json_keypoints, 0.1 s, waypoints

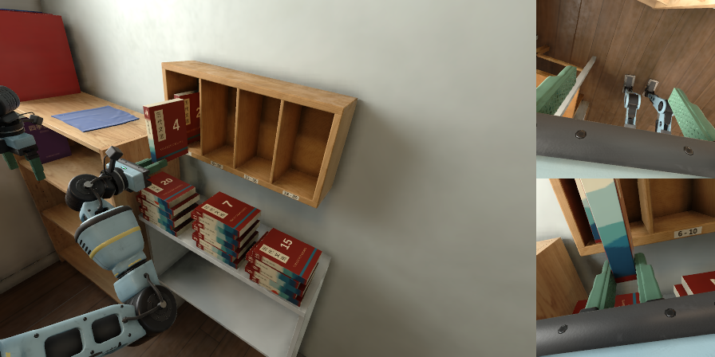R 650 -125 299, 99 -15 0, -15 -99 4, 23. L 505 249 222, 0 0 -100, 0 -100 0, 110. Base. Camera 128 -628 685, 82 25 -52, 36 -93 12
{"right": {"points": [531.0, -107.4, 299.1, 652.9, -104.0, 298.0, 646.6, -146.2, 299.5]}, "left": {"points": [505.2, 248.9, 341.5, 505.1, 183.9, 221.5, 505.1, 313.9, 221.5]}, "base": [0.0, 0.0, 0.000]}

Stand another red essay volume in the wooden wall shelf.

{"right": {"points": [531.0, -106.9, 301.4, 651.2, -114.4, 302.4, 648.2, -134.4, 302.4]}, "left": {"points": [505.3, 248.1, 342.1, 505.3, 183.1, 222.1, 505.3, 313.1, 222.1]}, "base": [0.0, 0.2, 0.000]}
